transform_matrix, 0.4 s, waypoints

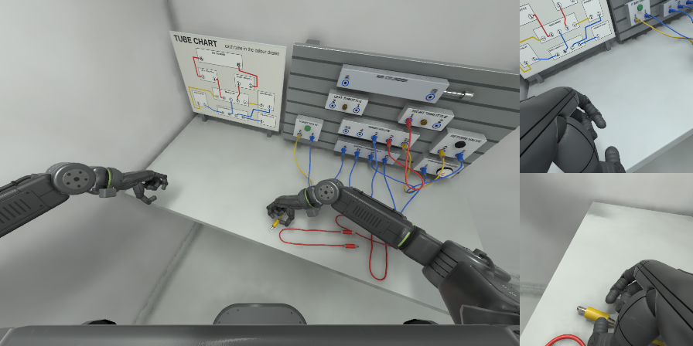R 402 -53 13, -42 32 -85, 60 80 0, 10, tips 14 23 90, 14 55 91, 5 36 62, -9 34 55, -18 33 50. L 436 291 121, -15 -34 -93, -92 40 0, 14, tips 14 -21 90, 14 -59 91, 5 -37 62, -8 -34 56, -18 -33 51. Base. Head 0 52. Camera 128 1 613, 62 0 -78, 0 -100 0
right matrix: -0.677 0.603 -0.422 0.402 0.512 0.798 0.319 -0.053 0.529 0.000 -0.849 0.013; gripper: 0.010; thumb: 0.014 0.023 0.090; index: 0.014 0.055 0.091; middle: 0.005 0.036 0.062; ring: -0.009 0.034 0.055; little: -0.018 0.033 0.050
left matrix: -0.372 -0.916 -0.151 0.436 -0.849 0.402 -0.342 0.291 0.374 0.001 -0.927 0.121; gripper: 0.014; thumb: 0.014 -0.021 0.090; index: 0.014 -0.059 0.091; middle: 0.005 -0.037 0.062; ring: -0.008 -0.034 0.056; little: -0.018 -0.033 0.051
base: 0.000 0.000 0.000
head: -0.001 0.900

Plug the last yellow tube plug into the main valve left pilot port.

right matrix: -0.676 0.603 -0.423 0.400 0.513 0.798 0.317 -0.051 0.529 -0.002 -0.849 -0.002; thumb: 0.014 0.024 0.091; index: 0.015 0.055 0.092; ring: -0.009 0.034 0.056; little: -0.018 0.033 0.051
head: -0.002 0.897
